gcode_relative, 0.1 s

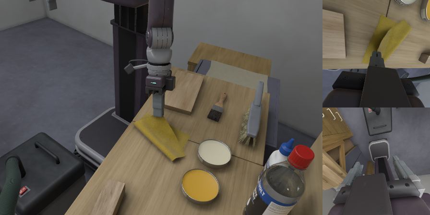R 350 19 1137, 0 0 -100, 0 -100 0, 94. L 339 500 930, 21 23 -95, 93 25 26, 2. Camera 848 809 1453, -66 -39 -65, -57 82 9

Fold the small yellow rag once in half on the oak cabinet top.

T2 G91 G1 X-3.1 Y-7.3 Z1.0 A-0.2 B-1.4 C3.9 S2.8
